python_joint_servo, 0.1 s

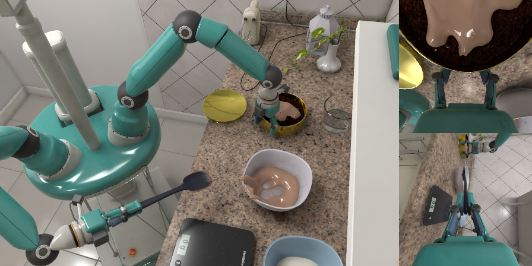R joints -5 36 99 65 67 -38, 491 44 182, -8 97 -23, -1 23 97, 7. L joints 48 19 93 -16 54 -117, 343 568 31, 0 -1 -100, 98 22 0, 60. Torso joints 547. Camera 960 66 989, -58 23 -78, 47 88 -9
right.servo_j([-0.094, 0.631, 1.736, 1.136, 1.168, -0.667])
right.gripper.move(0.007)
left.servo_j([0.836, 0.338, 1.619, -0.284, 0.947, -2.050])
left.gripper.move(0.060)
torso.move(0.547)

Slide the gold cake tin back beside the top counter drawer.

right.servo_j([-0.095, 0.631, 1.736, 1.138, 1.168, -0.669])
right.gripper.move(0.000)
left.servo_j([0.903, 0.400, 1.477, -0.257, 1.005, -2.146])
